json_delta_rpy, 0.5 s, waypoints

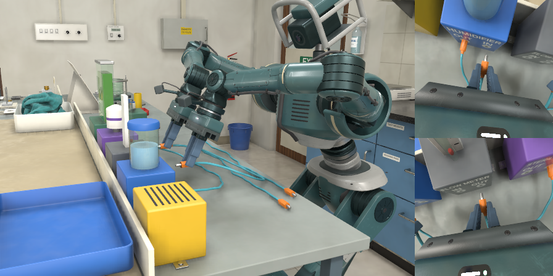R 516 -32 101, 43 -3 -90, -4 -100 2, 14. L 513 147 99, 42 2 -91, 4 -100 -1, 15. Base. Camera 823 1032 393, -36 -90 -24, -93 37 1

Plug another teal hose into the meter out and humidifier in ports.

{"right": {"position": {"x": 13.8, "y": 3.4, "z": -46.0}, "rotation": {"roll": 0.0, "pitch": 0.0, "yaw": 1.6}, "grip": 0.00}, "left": {"position": {"x": 12.9, "y": -6.0, "z": -45.0}, "rotation": {"roll": -0.3, "pitch": -0.1, "yaw": -1.9}, "grip": 0.00}, "base": {"forward": -0.1, "left": 0.0, "turn_left": 0.0}}
